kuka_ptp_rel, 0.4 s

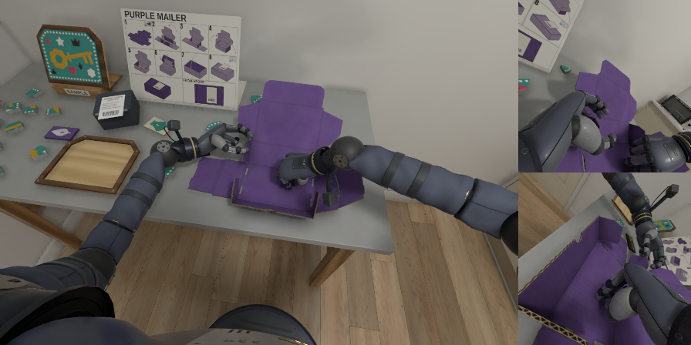R joints 62 30 -86 93 75 -44 -32, 508 -2 16, 18 0 -98, 4 100 1, 0, tips 14 50 115, 24 43 123, 4 49 125, -10 42 60, -21 40 54. L joints 15 24 -10 82 102 -50 5, 576 139 94, -3 -98 -19, -100 3 0, 37, tips 16 -22 124, 23 -74 125, 6 -74 125, -10 -40 66, -21 -39 59. Torso joints 700. Base. Camera 120 14 602, 58 11 -81, 19 -98 0

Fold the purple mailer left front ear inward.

R: GRIP(0.6)
L: PTP_REL {A1 0.98, A2 1.55, A3 -2.10, A4 -0.04, A5 -1.92, A6 0.03, A7 6.96}
L: GRIP(42.0)
L: SET_thumb({thumb_x -1.5, thumb_y 13.4, thumb_z 2.5})
L: SET_index({index_x 1.4, index_y -6.1, index_z 1.6})
L: SET_middle({middle_x 0.0, middle_y -6.4, middle_z 1.7})
L: SET_ring({ring_x -0.3, ring_y 0.1, ring_z 2.6})
L: SET_little({little_x -0.4, little_y 0.2, little_z 1.6})
